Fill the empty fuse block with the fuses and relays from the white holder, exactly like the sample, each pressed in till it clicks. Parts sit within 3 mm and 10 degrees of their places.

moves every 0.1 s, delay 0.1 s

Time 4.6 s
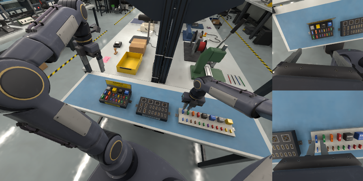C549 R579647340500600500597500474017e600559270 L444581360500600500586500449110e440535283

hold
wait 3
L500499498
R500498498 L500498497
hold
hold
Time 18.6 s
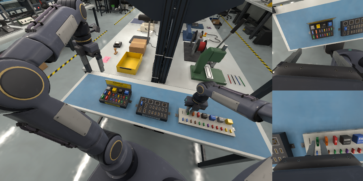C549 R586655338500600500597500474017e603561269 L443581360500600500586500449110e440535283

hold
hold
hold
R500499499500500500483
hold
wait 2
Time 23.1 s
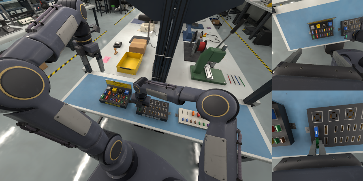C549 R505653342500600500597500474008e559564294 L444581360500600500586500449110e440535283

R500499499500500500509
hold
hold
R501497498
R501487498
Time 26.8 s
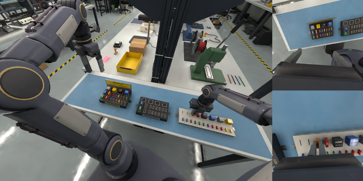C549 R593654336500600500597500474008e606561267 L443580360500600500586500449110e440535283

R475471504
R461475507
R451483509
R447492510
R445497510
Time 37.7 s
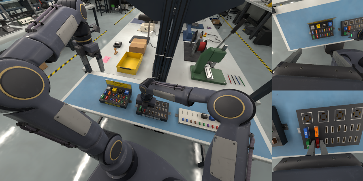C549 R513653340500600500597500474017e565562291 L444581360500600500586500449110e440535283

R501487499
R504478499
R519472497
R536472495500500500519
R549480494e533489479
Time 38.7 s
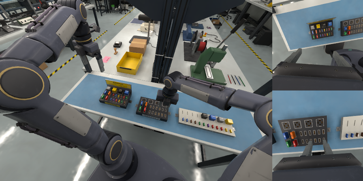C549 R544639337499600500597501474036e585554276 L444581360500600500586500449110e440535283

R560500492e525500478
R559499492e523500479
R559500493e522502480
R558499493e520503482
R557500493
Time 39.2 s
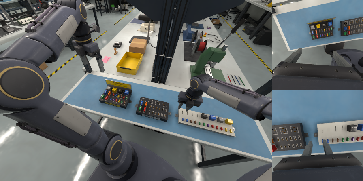C549 R573639335499600500597501474036e598554265 L443580360500600500586500449110e440535283

R557500493
R558505493
R555511493
R542523495
R527532497
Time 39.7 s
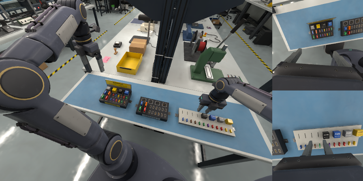C549 R603641332499600500597501474036e607557258 L443580360500600500586500449110e440535283

R512532498
R503525498
R499514499
hold
hold
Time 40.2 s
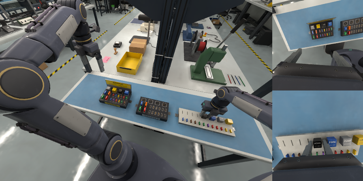C549 R610655332500600500597500474036e611562261 L443580360500600500586500449110e440535283

R500499499
R500499499500500500464
hold
hold
hold
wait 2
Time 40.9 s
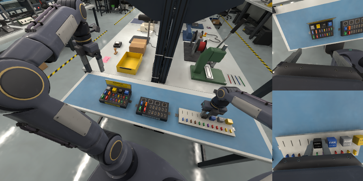C549 R610655332500600500597500474027e611562261 L443580360500600500586500449110e440535283

R500498499
R499490499e501498496
R496480500e498494495
R484473505e492491499
R469473510e487491506
R457480514
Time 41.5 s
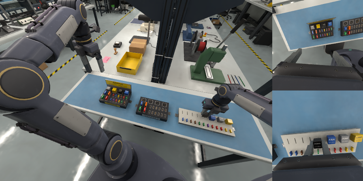C549 R606647333500600500597500474027e608559260 L443580360500600500586500449110e440535283

R450487516
R447495516
R448498516
R449500516
R448499517e480505525
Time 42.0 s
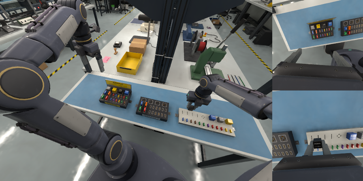C549 R583643340500600500597500474027e600558268 L443581360500600500586500449110e440535283

R449499517e479506525
R449499516e477507525
R449500516e474507526
R448501516e471509526
R452504516e471510524
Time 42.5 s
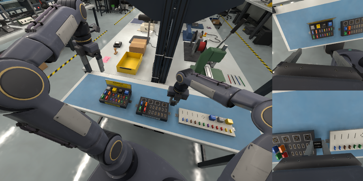C549 R553643350500600499597500474027e585562284 L443581360500600500586500449110e440535283

R458508513e473512522
R469510509e480511517
R481510505e488508511
R491507502e494505506
Re498502503
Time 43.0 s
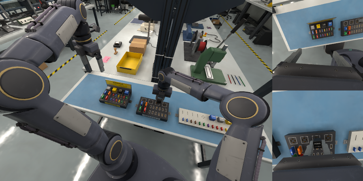C549 R536647355500600500597500474027e576566291 L444581360500600500586500449110e440535282

hold
hold
R501503499
R501507499
R501510499
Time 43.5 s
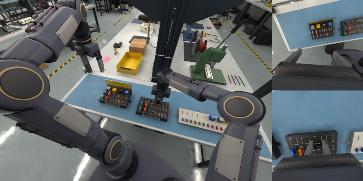C549 R536649355500600500597500474027e576567292 L444581360500600500586500449110e440535282

R500511498
R500513498
R500516498
hold
R500512498
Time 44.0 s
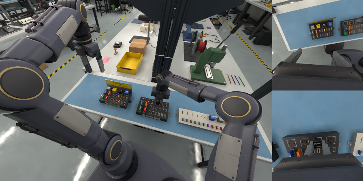C549 R536652356500600500597500474027e576568293 L444581360500600500586500449110e440535283

hold
hold
R500506498
R500500499500499500510
R500499499500499500509
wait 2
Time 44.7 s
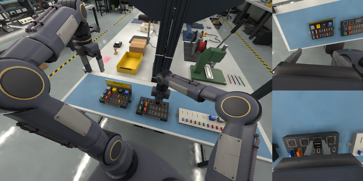C549 R536651355500600500597500475031e576567292 L444581360500600500586500449110e440535283

R501497498
R501488498
R503479497
R515472494
R530472489
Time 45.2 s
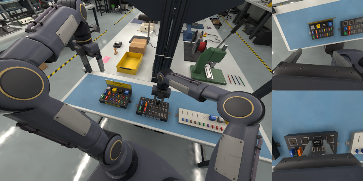C549 R537646355500600500597500475036e577564289 L444581360500600500586500449110e440535282

R543478485e527487477
R548487483e530491476
R551494482e529493476
R552498481e527493475
R552500481e525495476
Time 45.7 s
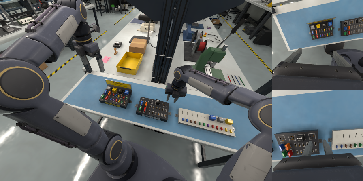C549 R557638349500600500597500475036e589559279 L444580360500600500586500449110e440535283

R552500481e523496476
R551499482e521497477
R552499482e520498477
R553500481e519500478
R552500481e517501479
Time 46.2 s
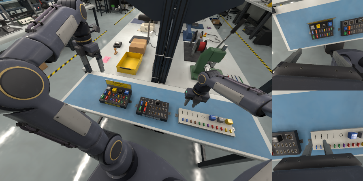C549 R584638340499600500597501475036e601557267 L443581360500600500586500449110e440535283

R551500482e515502480
R552502482e515503482
R550508482e515506485
R548515483500501499500e515508489
R535526487
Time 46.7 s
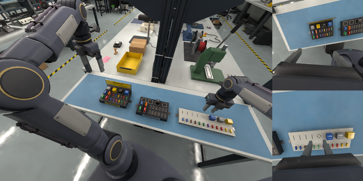C549 R611640332499600500597501475036e609558257 L443580360500600500586500449110e440535283

R521533492
R509532496
R503524498
R500512499
hold
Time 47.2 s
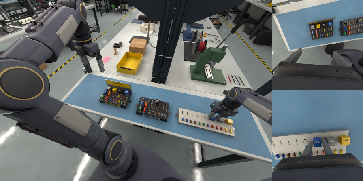C549 R621654328500600500597500474036e614564257 L443581360500600500586500449110e440535283

hold
R499499499500500500464
hold
hold
hold
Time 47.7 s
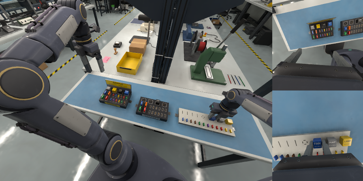C549 R621655328500600500597500474027e614564257 L443581360500600500586500449110e440535283

R500498500
R499489500
R496480501
R484473504
R469473509
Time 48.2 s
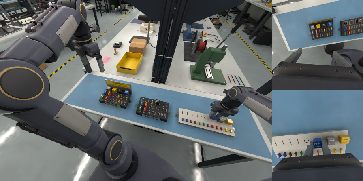C549 R620650329500600500597500474027e613562257 L443581360500600500586500449110e440535283

R457479514
R452488516e487496514
R449495516e488499517
R449498516
R448499517
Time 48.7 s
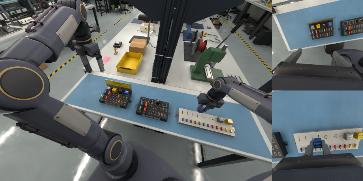C549 R597643336500600500597500474027e606558261 L443581360500600500586500449110e440535283

R448500517
R448500516
R448499516
R448500517
R450501516e479508525
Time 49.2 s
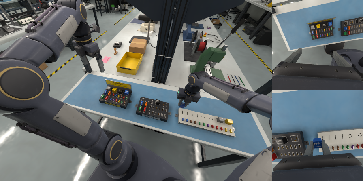C549 R568643346500600500597500474027e593559276 L443581360500600500586500449110e440535283

R453504515
R458507513
R469510509
R481511505
R492507502
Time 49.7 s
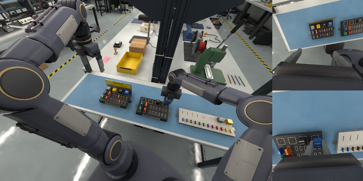C549 R549647351500600500597500474027e584563286 L444581360500600500586500449110e440535282

hold
hold
hold
R500503499
R500507499
R500510499
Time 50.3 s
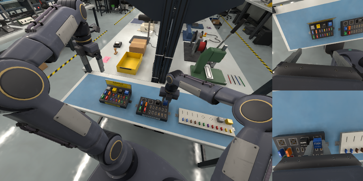C549 R548649352500600500597500474027e583564287 L444581360500600500586500449110e440535282

R500510499
R500513499
R500515499
R500514499
hold
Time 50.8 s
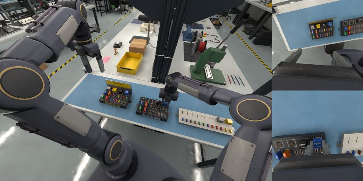C549 R548652352500600500597500474027e583565288 L444581360500600500586500449110e440535283

hold
R500505499
R500500499500499500510
R500499499500499500509
hold
R500498499501500500500
hold
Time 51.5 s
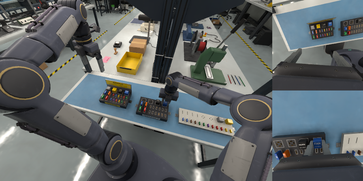C549 R548651352500600500597500475032e583565288 L444581360500600500586500449110e440535283

hold
R501498498
R501488498
R504478497
R520474492e513491485
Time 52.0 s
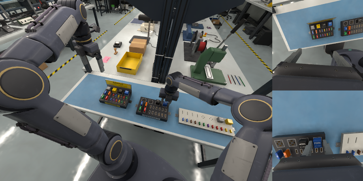C549 R548650352500600500597500475036e583564287 L444581360500600500586500449110e440535282

R539478486
R553485482
R554492481
R556497480
R557499480
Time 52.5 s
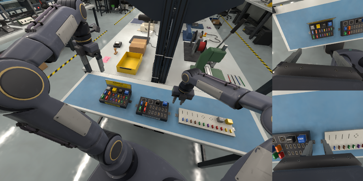C549 R568640346500600501597500475036e594558275 L444580360500600500586500449110e440535283

R557500480
R558500479e522501476
R557500480e521503477
R556500480e518503479
R556499480e516503481
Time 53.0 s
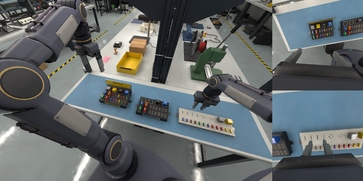C549 R597640337500600500597501475036e605558262 L443580360500600500586500449110e440535283

R556500480e515505483
R557502481e515507485
R553507482e514510489
R541519485e514513495
R526531490
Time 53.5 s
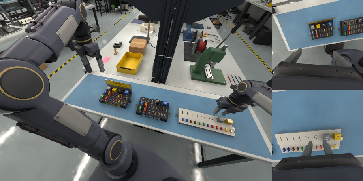C549 R626642328500600500597501475036e613560253 L443580360500600500586500449110e440535283

R511532496
R503526498
R499514499
hold
hold
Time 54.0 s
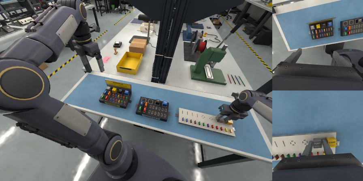C549 R633655325500600500597500475036e617566254 L443580360500600500586500449110e440535283

hold
hold
R500499499500500500464
hold
hold
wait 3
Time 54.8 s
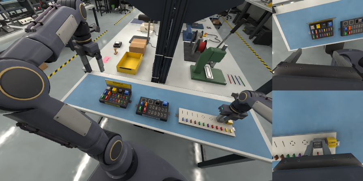C549 R633655325500600500597500475027e617566254 L443580360500600500586500449110e440535283

R499498500
R499489500
R497477500
R487467503
R474466507
